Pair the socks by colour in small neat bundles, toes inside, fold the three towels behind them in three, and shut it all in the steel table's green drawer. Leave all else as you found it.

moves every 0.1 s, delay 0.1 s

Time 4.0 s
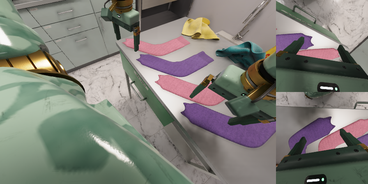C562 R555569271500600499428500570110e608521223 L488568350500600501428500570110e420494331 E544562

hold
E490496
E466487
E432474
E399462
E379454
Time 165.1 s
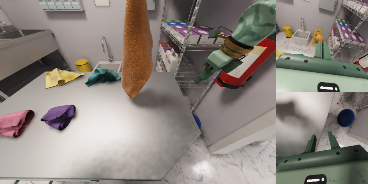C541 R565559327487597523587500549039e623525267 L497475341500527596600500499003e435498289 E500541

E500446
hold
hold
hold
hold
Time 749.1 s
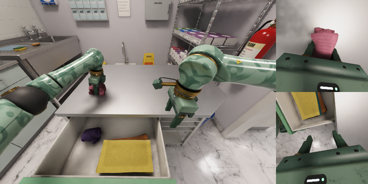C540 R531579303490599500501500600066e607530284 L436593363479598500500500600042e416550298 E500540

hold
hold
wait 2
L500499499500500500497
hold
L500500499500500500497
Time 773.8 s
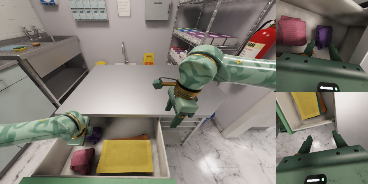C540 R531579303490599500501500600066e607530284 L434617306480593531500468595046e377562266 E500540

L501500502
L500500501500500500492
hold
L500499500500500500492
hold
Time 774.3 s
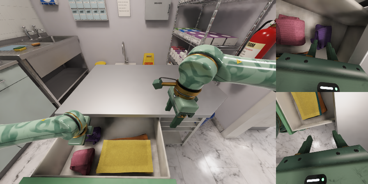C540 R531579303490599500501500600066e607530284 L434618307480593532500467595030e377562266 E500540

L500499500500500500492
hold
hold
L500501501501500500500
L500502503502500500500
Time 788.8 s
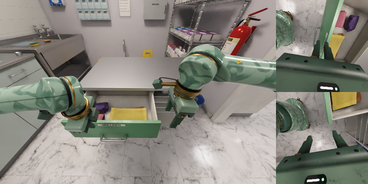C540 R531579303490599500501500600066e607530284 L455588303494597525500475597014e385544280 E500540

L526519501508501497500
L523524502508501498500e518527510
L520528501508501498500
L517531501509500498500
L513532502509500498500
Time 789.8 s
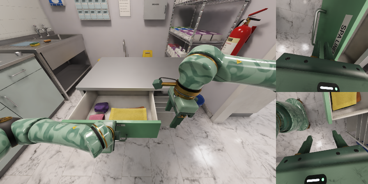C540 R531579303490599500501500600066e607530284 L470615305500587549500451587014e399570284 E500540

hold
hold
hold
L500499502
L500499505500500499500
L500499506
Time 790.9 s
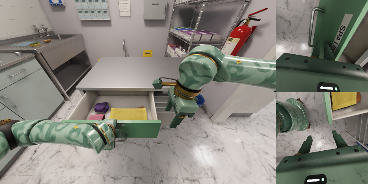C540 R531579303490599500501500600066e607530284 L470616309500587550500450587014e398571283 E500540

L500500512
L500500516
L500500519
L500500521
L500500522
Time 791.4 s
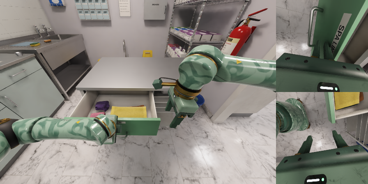C540 R531579303490599500501500600066e607530285 L470616314501587549500451587012e398570284 E500540

L500500524
L500501526
L500501527
L500501528
L500501528
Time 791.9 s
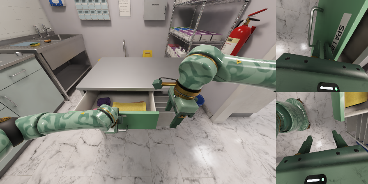C540 R531579303490599500501500600066e607530285 L470616325501587549500451587012e399570285 E500540

L499501529
L499501529
L499501529
L499501529
L499501529
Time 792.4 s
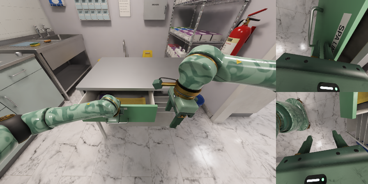C540 R531579303490599500501500600066e607530285 L471616338501587549500451587012e402569287 E500540

L499501529
L499501528
L499501527
L499501525
L499501524
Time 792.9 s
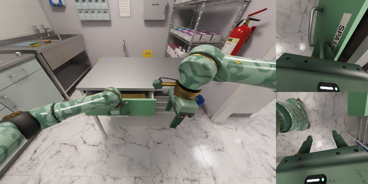C540 R531579303490599500501500600066e607530285 L471616351501587549500451587012e407568290 E500540

L499501522
L499501520
L499501519
L498501517
L498501515
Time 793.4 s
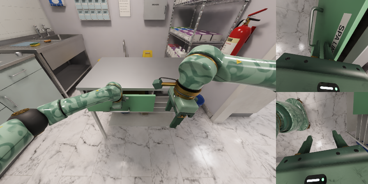C540 R531579303490599500501500600066e607530285 L471616361501587549500451587012e411568292 E500540

L498501513
hold
L498501506
hold
hold
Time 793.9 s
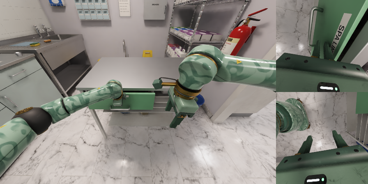C540 R531579303490599500501500600066e607530285 L471616364501587549500451587012e413567293 E500540

hold
L498501503
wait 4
L498501505
L498501506
L498501507
L498501507
L498501507
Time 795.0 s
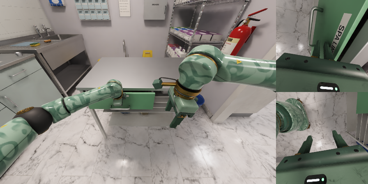C540 R531579303490599500501500600066e607530285 L471616365501587549500451587012e414567293 E500540

L498501507
L498501507
L498501507
L498501507
L498502507
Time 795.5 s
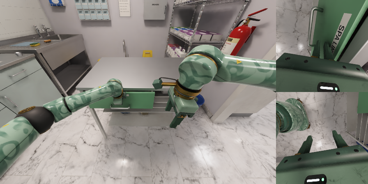C540 R531579303490599500501500600066e607530285 L471616367501587549500451587012e415567294 E500540

L498502507
L498501507
L498501507
L498502507
L498502507
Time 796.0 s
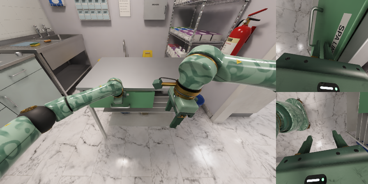C540 R531579303490599500501500600066e607530285 L471616369501587550500450587012e416567294 E500540

L498501507
L498502507
L498502507
L498502507
L498502507
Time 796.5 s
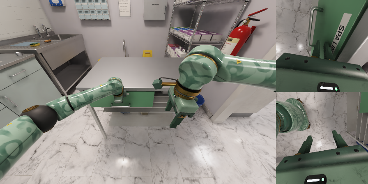C540 R531579303490599500501500600066e607530285 L471616371501587550500450587012e418567295 E500540

L498502507
L498502506
L498502507
L498502509
L500501501500500500500
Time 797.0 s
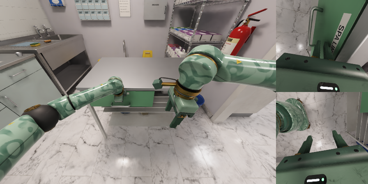C540 R531579303490599500501500600066e607530285 L471616373501587549500451587011e419567295 E500540

L499502501
hold
L499501502
hold
hold
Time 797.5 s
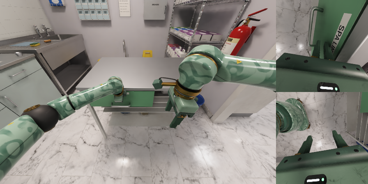C540 R531579303490599500501500600066e607530285 L471616372501587549500451587012e418567295 E500540

L498500491501499501500
L498497479501499501510
L498492467499499501500
L496486461497499501520
L493481459494500501500
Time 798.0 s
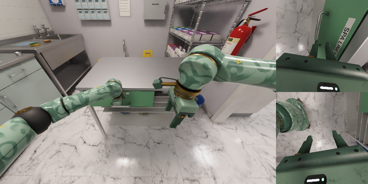C540 R531579303490599500501500600066e607530284 L470613362500587549500451587036e413567293 E500540

L489477460491500500519
L486474462490500500500
L483472464490500500518
L482473465489500500500
L480473467489500500514
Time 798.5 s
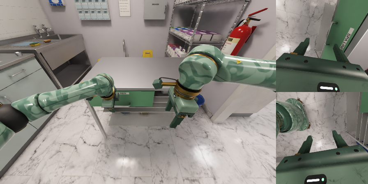C540 R531579303490599500501500600066e607530284 L463601343500593536500464593078e401560289 E500540

L480475471489500500500
L480477475490500500508
L482481480492499500500
L486485484494500501500
L492492491496500501500
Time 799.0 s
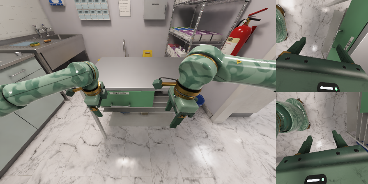C540 R531579303490599500501500600066e607530284 L453590330500598521499479598100e391549285 E500540

hold
hold
hold
hold
hold
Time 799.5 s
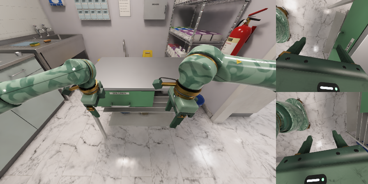C540 R531579303490599500501500600066e607530284 L452589329499598519500481598100e390547284 E500540

hold
hold
hold
hold
hold
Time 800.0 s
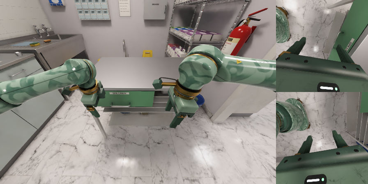C540 R531579303490599500501500600066e607530284 L452589329499598519500481598100e390547284 E500540

done
